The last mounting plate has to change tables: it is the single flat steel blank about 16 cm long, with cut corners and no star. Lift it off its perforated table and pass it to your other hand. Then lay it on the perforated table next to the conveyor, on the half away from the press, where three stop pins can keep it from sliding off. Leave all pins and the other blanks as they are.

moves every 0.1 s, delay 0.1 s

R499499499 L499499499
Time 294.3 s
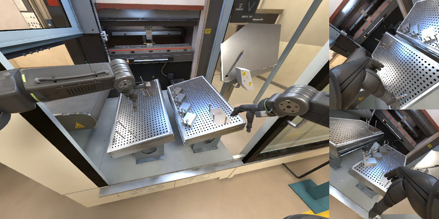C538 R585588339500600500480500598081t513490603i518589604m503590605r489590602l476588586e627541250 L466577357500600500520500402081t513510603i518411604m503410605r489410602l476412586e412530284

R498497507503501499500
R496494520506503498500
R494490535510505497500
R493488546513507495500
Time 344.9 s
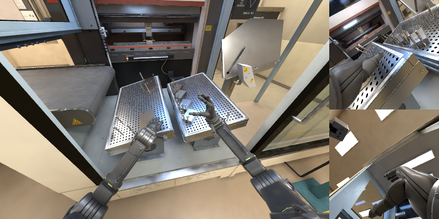C538 R535574350404474503526404497081t513490603i518588605m503590605r489591603l476588586e592611281 L492629359517593532505531405025t547413562i522379581m504371586r485378582l467398574e441620266

L487511504497488500500m500500499
L476508501497486498500l499497496
L472508500496485498500
L473507500496486498500i500501501m499501502
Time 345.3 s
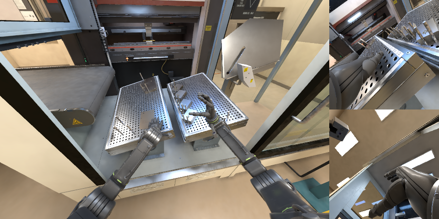C538 R535574350404474503526404497081t513490603i518588605m503590605r489591603l476588586e592611282 L490633362512594531519528406026t547413562i523379581m505370584r485378582l467401576e446619268

L474507500496486498500m498501502
L475506500496487498500m497501502
L476506500496487498500m497502502
L477506500496488499500
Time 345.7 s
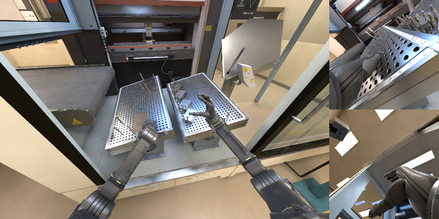C538 R535574350404474503526404497081t513490603i518588605m503590605r489591603l476588586e592611282 L481636363509595528536523410026t547413562i523379581m505370585r485378582l467399574e446620267

L480505499497489499500i499501501
L484504499498492499500m498502502
L490502499498495499500
L494498500500498500500i500501501
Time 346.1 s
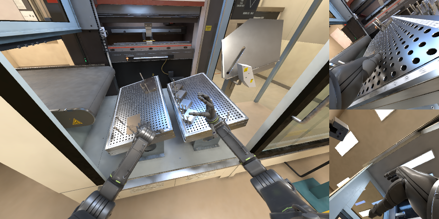C538 R535574350404474503526404497081t513490603i518588605m503590605r489591603l476588586e592611282 L474637363507596526548520414025t547413562i522380581m503371585r485378582l467399574e446620267

L498493499502500501500
L500485498505502502500m499501502
L502476497507504503500i500499500m500499500
L503468495508505503500m501499499e491498501
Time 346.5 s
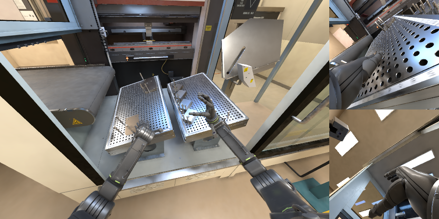C538 R535574350404474503526404497081t513490603i518588605m503590605r489591603l476588586e592611281 L473634362505596529548523415024t547413562i522380582m502372587r485378582l467398574e445620266

L504463493509507504500e489498502
L505459492510508504500i500500499l500501500e489498502
L505457491511508504500i500499498m501500500e490498502
L504460491510507503500m501501500e491497502
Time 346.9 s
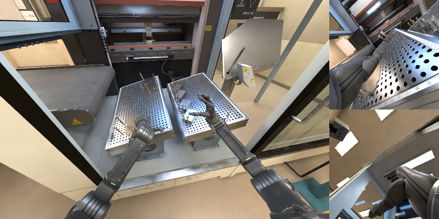C538 R535574350404474503526404497081t513490603i518588605m503590605r489591603l476588586e592611281 L474623361503592538540534415024t547413562i522379582m503374589r485378582l467399574e442620266

L503467492508506503500i500499499m500497496l500497496
L502479494
Lm500496495
Li500498498
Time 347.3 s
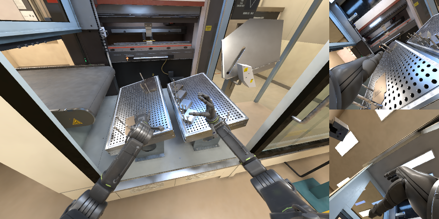C538 R535574350404474503526404497081t513490603i518588605m503590605r489591603l476588586e592611282 L476610359503588547532544416023t547413562i522380582m504374589r485378582l467399575e439619267

Lm500501500l499498497
Lm500497496
hold
hold
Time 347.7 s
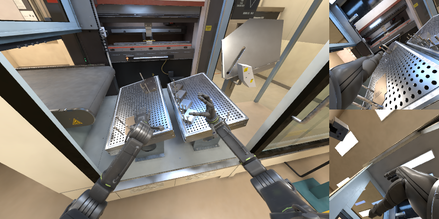C538 R535574350404474503526404497081t513490603i518588605m503590605r489591603l476588586e592611282 L476610359503588547532544416023t547413562i522379581m504375590r485378582l467399574e439619267

Lm500497496
hold
Lm500501500
Lm500497497
hold
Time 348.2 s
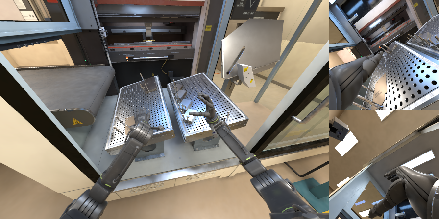C538 R535574350404474503526404497081t513490603i518588605m503590605r489591603l476588586e592611282 L476610359503588547532544416023t547413562i522379581m504375591r485378582l467399574e439619267

hold
Lm500500499
Lm500500499
hold
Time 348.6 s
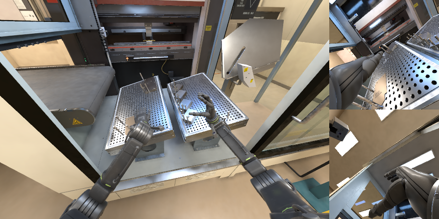C538 R535574350404474503526404497081t513490603i518588605m503590605r489591603l476588586e592611282 L476610359503588547532544416024t547413562i522379581m504373588r485378582l467399574e439619267

Lm500501500
Lm500497496
hold
Ll500501500
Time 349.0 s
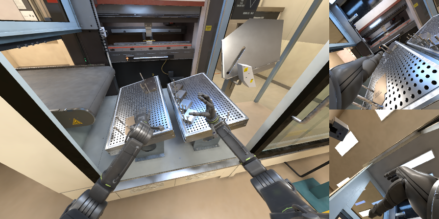C538 R535574350404474503526404497081t513490603i518588605m503590605r489591603l476588586e592611282 L476610359503588547532544416023t547413562i522379581m504375590r485378582l467398574e439619267

hold
hold
Ll499497496
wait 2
Lm500501500
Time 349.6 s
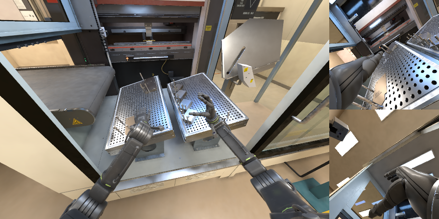C538 R535574350404474503526404497081t513490603i518588605m503590605r489591603l476588586e592611282 L476610359503588547532544416024t547413562i522379581m504374589r485378582l467399575e439619267

Lm500497496l500498497
Lm500497496
hold
hold
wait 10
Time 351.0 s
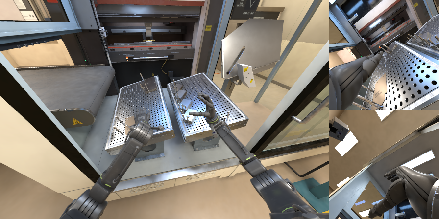C538 R535574350404474503526404497081t513490603i518588605m503590605r489591603l476588586e592611282 L476610359503588547532544416024t547413562i522379581m504374589r485378582l467398574e439619267

hold
hold
Ll500501500
Lm500501500
Lm500497496
Lm500497496l499497496
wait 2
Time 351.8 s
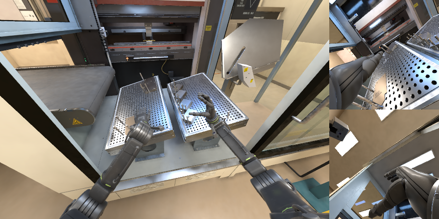C538 R535574350404474503526404497081t513490603i518588605m503590605r489591603l476588586e592611282 L476610359503588547532544416024t547413562i522379581m504374589r485378582l467399575e439619267

hold
hold
Ll500498497
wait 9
Lm500501500
Lm500497496
Lm500497496
hold
